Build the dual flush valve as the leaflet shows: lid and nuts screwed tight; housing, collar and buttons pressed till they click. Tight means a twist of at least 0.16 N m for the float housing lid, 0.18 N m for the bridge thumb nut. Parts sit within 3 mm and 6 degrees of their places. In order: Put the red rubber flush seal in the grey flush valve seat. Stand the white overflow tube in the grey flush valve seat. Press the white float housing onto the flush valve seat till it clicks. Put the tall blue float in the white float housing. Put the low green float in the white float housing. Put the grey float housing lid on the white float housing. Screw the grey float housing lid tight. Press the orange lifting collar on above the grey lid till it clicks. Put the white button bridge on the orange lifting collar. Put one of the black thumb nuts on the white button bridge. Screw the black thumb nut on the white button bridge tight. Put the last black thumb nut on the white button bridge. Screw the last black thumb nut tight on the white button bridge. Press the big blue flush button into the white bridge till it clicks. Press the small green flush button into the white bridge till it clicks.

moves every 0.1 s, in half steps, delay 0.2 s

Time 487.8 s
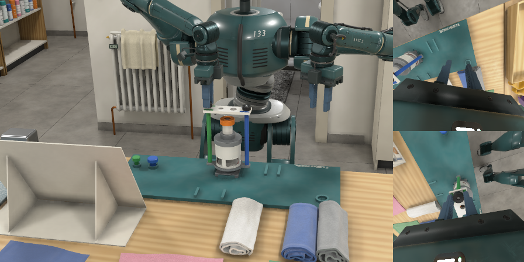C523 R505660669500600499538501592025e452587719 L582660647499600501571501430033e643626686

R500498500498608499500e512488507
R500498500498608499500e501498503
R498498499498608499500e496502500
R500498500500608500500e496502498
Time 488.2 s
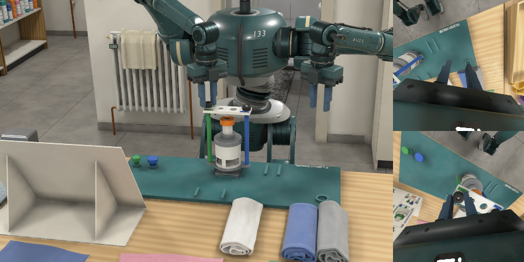C523 R505661669500600499593500537025e456582722 L582660647499600501571501430033e643626686

R500498500501608498500
R500498500499608497500e504496505
R500498500498608499500e497502501
R500496500499608497500e497500501
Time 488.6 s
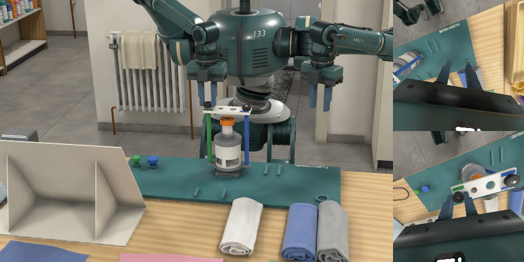C523 R504661669500600499587499450025e457582722 L582660647499600501571501430033e643626686

R500496500499608497500e499498502
R502496501499608497500e497500501
R502496501499608497500
R500498500499602497514
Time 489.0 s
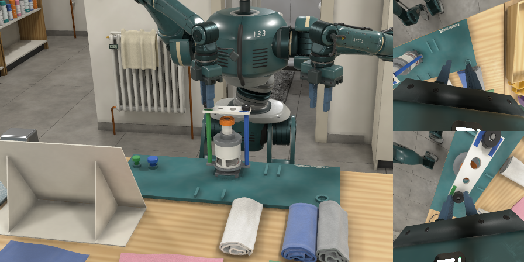C523 R504661669500600499534499406025e457582722 L582660647499600501571501430033e643626686

R500496500500566500509
R500498500500520500500
R500502500500462500500
R500502500500418500500
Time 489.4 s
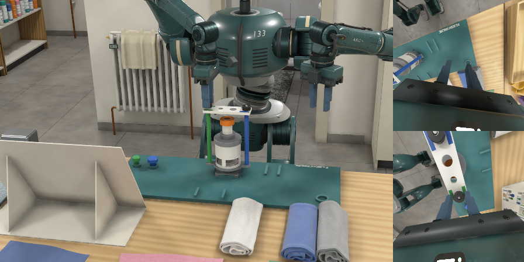C523 R505660669500600499468499405035e460579724 L582660647499600501571501430033e643626686

R499502502501398503500
R500502500499394502500
R500502500500394500500
R498500499502394501500
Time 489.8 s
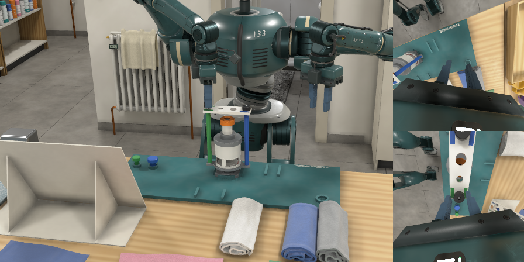C523 R505660669500600499515499401034e456583721 L582660647499600501571501430033e643626686

R500500500499394502500
R500500500500394500500
R500502500500394500500
R500502500500394500500
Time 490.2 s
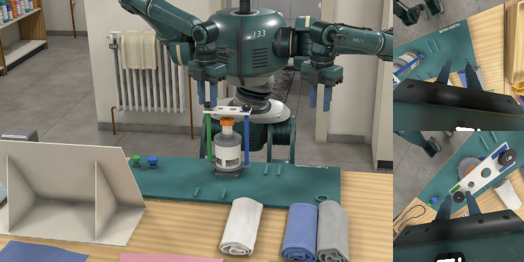C523 R505660669500600499581499441034e449590718 L582660647499600501571501430033e643626686

R500500500499394502500e489522490
R500500500499396502500
R500500500500396500500
R500500500502394501500
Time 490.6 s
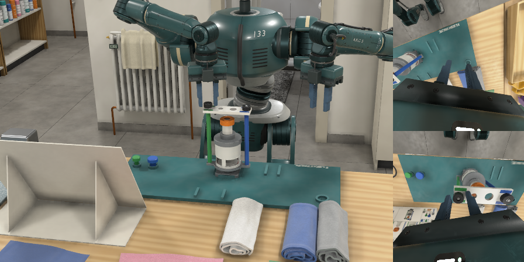C523 R505660669500600498597500525034e445597715 L582660647499600501571501430033e643626686

R500500500500394500500e492522489
R502502501500394500500
R499502502499394502500
R500500500499394502500
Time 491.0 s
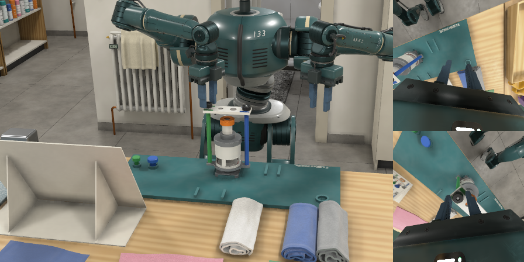C523 R505660669501600499551501586034e443602712 L582660647499600501571501430033e643626686

R500500500500394500500e497518494
R500500500502394501500
R500500500502394501500
R500500500500394500500
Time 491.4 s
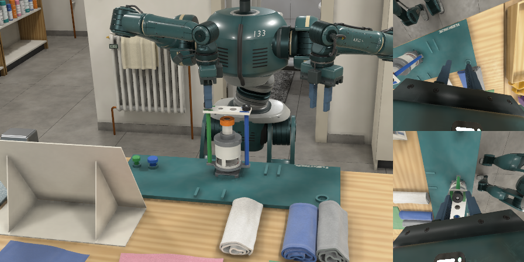C523 R505660669501600498475502597034e442607711 L582660647499600501571501430033e643626686

R500502500500394500500
R502502501500394500500e498514495
R500500500500394500500
R500500500499394502500
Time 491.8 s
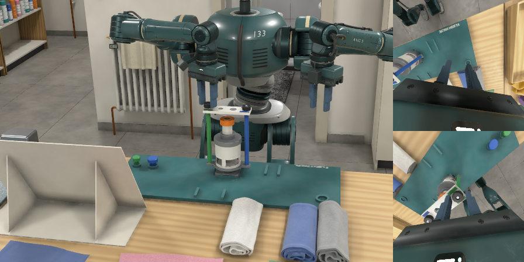C523 R505660669501600499419501559034e441611709 L582660647499600501571501430033e643626686

R500500500499394502500
R500500500502394501500
R500500500502394501500e500512496
R500500500500402500466
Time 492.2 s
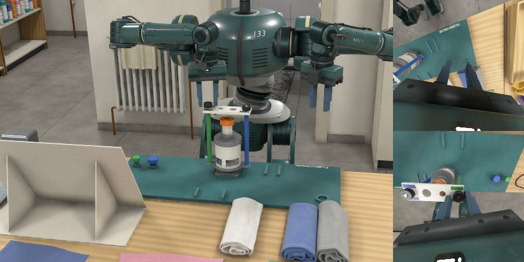C523 R505660669501600498403500475034e440616708 L582660647499600501571501430033e643626686

R502500501500436500500
R500500500500474500500
R500502500500494500500
hold
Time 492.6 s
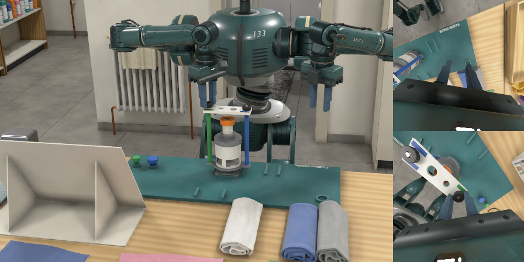C523 R505660669501600499431500428025e440617707 L582660647499600501571501430033e643626686

hold
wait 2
R502502501500546500500
R502502501500592500500
R501502498500612500500e502480505
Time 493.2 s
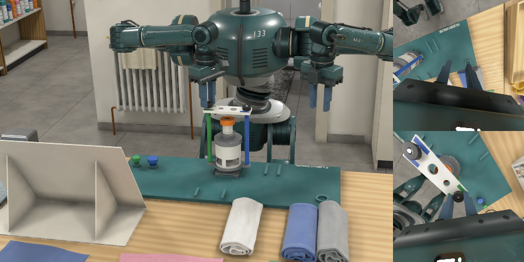C523 R504660669501600499430500428025e440617707 L582660647499600501571501430033e643626686

R501500498500614500500
R501500498500614500500
R500500500500614500500
R500500500500612500500e503478508
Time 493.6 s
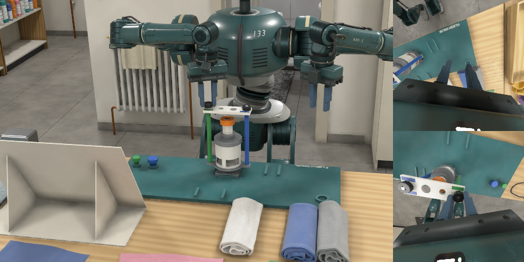C523 R505660669500600499400500491025e441614708 L582660647499600501571501430033e643626686

R500500500500612500500
R500500500500614500500
R498500499500614500500e504476509
R498500499498614499500
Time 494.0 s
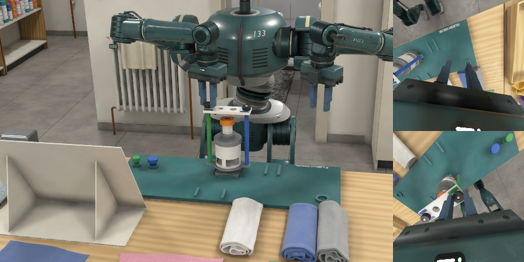C523 R505660669500600499427501568025e441610709 L582660647499600501571501430033e643626686

R500500500498614499500
R500500500500614500500e506476510
R500500500500612500500
R500500500498612499500
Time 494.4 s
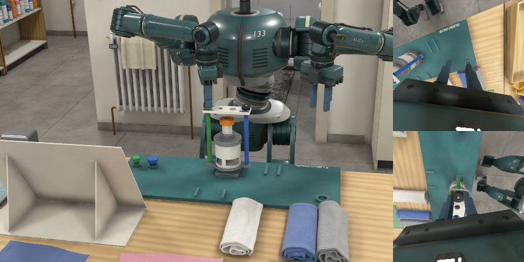C523 R505660669500600499502501600025e442605711 L582660647499600501571501430033e643626686

R499500502498614499500e508472511
R499500502500614500500
R500500500500614500500
R500500500500614500500e515470515
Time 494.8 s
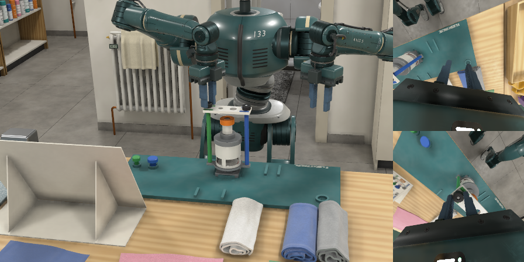C523 R505660669500600499575501566025e444600713 L582660647499600501571501430033e643626686

R500500500500612500500
R500500500500612500500
R500500500498614499500
R500500500498614499500e521466516
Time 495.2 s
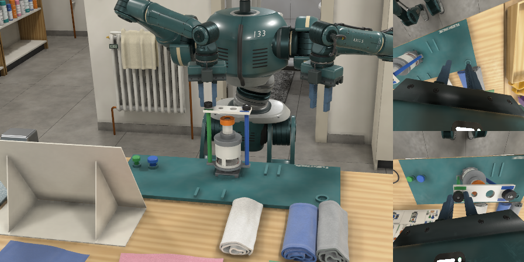C523 R505661669500600499599500488025e447594716 L582660647499600501571501430033e643626686

R500498500500612500500
R500498500501612498500
R500498500499614497500
R500498500498614499500e533466520
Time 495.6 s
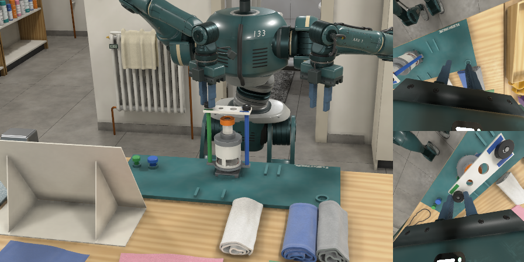C523 R505661669500600499557499418025e451587719 L582660647499600501571501430033e643626686

R503498499498606499515
R501498498498568499510
R500498500500520500500
R499500502502460501500
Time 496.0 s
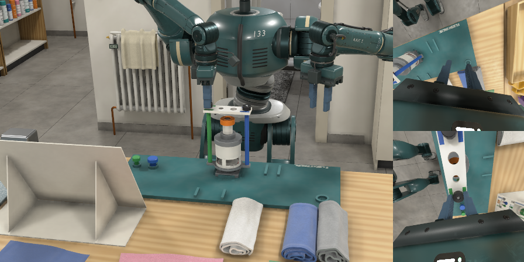C523 R505661669500600499473499404031e458580723 L582660647499600501571501430033e643626686

R500502500500412500500
R498502499500390500500
R498502499499386502500
R500500500499388502500
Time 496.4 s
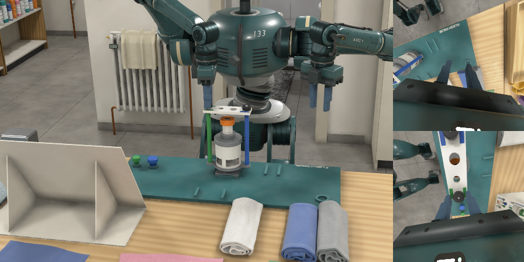C523 R505661669501600499510499401035e454585720 L582660647499600501571501430033e643626686

R502500501499388502500e480528487
R500500500500386500500
R500500500502386501500
R498500499500388500500
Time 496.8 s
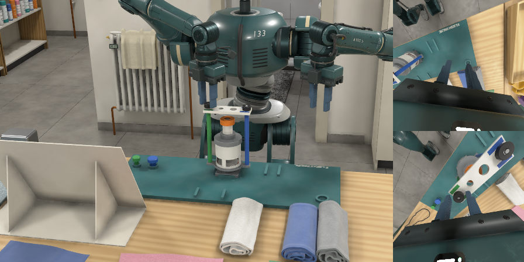C523 R505661669500600498581499441035e448591717 L582660647499600501571501430033e643626686

R500502500500388500500e486524488
R500502500499386502500
R502500501499386502500
R500502500500388500500
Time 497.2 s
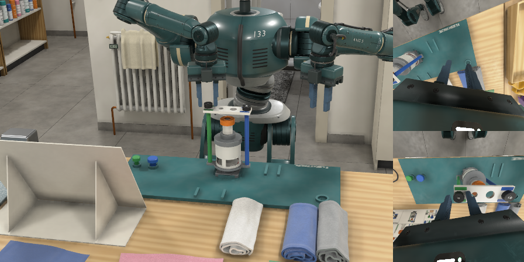C523 R505661669501600499598500520035e445597714 L582660647499600501571501430033e643626686

R500502500500388500500
R500500500500386500500e493522492
R500500500501386503500
R500500500499388502500
